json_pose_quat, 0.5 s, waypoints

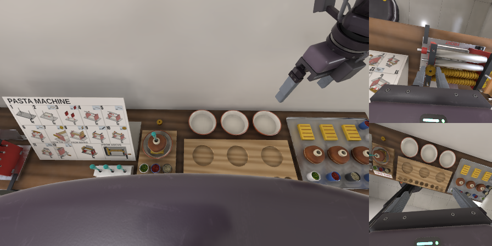R 377 -275 437, 0 0 -100, 34 -94 0, 110. L 316 730 143, 0 1 -100, -5 100 1, 25. Base. Head 0 63. Camera 119 4 771, 45 0 -89, 0 -100 0
{"right": {"position": [0.377, -0.275, 0.437], "rotation": [0.000, 0.985, 0.174, -0.001], "gripper": 0.110}, "left": {"position": [0.316, 0.730, 0.143], "rotation": [0.000, -0.027, 1.000, 0.005], "gripper": 0.025}, "base": [0.000, 0.000, 0.000], "head": [-0.001, 1.099]}

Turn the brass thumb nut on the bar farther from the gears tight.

{"right": {"position": [0.377, -0.276, 0.438]}, "left": {"position": [0.315, 0.728, 0.144], "rotation": [-0.003, 0.363, 0.932, 0.002], "gripper": 0.040}}
